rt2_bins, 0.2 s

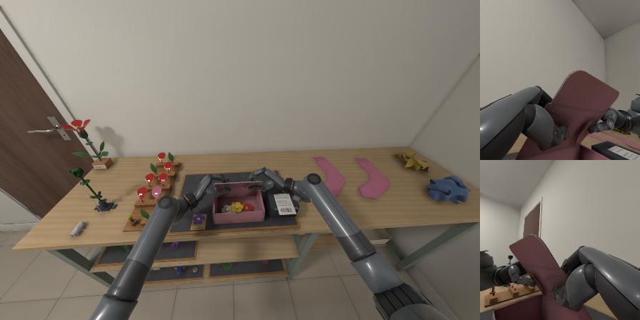R 593 -67 158, 2 88 -48, 69 34 64, 4, tips 18 33 122, 24 54 124, 6 52 123, -13 55 119. L 589 27 156, 20 -92 -34, -74 8 -66, 5, tips 17 -33 123, 24 -55 124, 6 -54 124, -13 -56 120. Base. Camera 136 -4 638, 79 -3 -61, -4 -100 0

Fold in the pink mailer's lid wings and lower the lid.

0 125 127 124 125 112 131 255 127 117 134 129 136 133 128 130 129 128 127 128 125 128 125 128 111 127 255 127 127 127 128 128 128 128 128 128 128 128 128 128 128 128
